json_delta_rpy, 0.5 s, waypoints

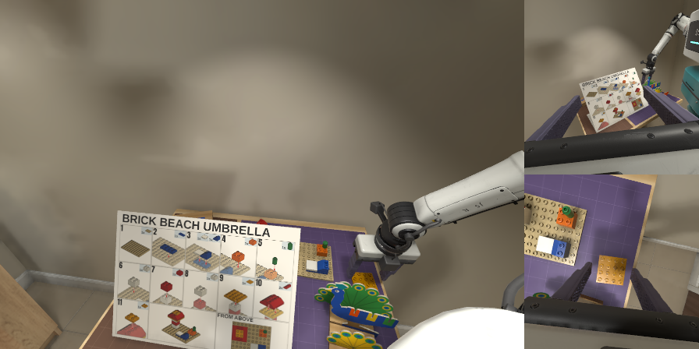R 283 -526 43, 16 -14 -98, -66 -75 0, 80. L 378 271 378, 27 -95 -16, -96 -28 4, 128. Base. Head -37 32. Camera 142 -54 620, 68 -51 -53, -60 -80 0

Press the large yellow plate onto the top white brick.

{"right": {"position": {"x": 0.0, "y": -1.5, "z": -27.5}, "rotation": {"roll": 0.0, "pitch": 0.0, "yaw": 0.9}}, "left": {"position": {"x": -0.1, "y": 0.0, "z": -0.1}, "rotation": {"roll": 0.0, "pitch": 0.0, "yaw": 0.1}}}
